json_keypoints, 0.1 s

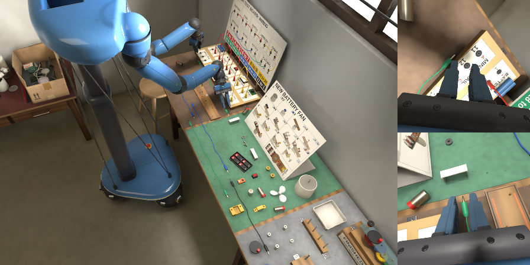R 536 -165 56, -3 -73 -68, -100 7 -3, 21. L 551 319 104, 16 22 -96, 80 54 26, 21. Base. Camera -54 -1194 1339, 23 56 -80, 93 -37 0
{"right": {"points": [539.4, -77.2, 137.5, 556.4, -166.5, 56.5, 515.3, -163.5, 55.1]}, "left": {"points": [531.2, 292.9, 219.0, 567.3, 330.4, 108.9, 534.3, 307.9, 98.2]}, "base": [0.0, 0.0, 0.000]}

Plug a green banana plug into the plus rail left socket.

{"right": {"points": [540.5, -71.9, 128.3, 558.5, -164.0, 50.7, 517.2, -162.6, 50.5]}, "left": {"points": [529.6, 293.6, 218.7, 566.5, 330.5, 108.7, 533.5, 308.2, 97.9]}, "base": [0.1, 0.1, 0.000]}
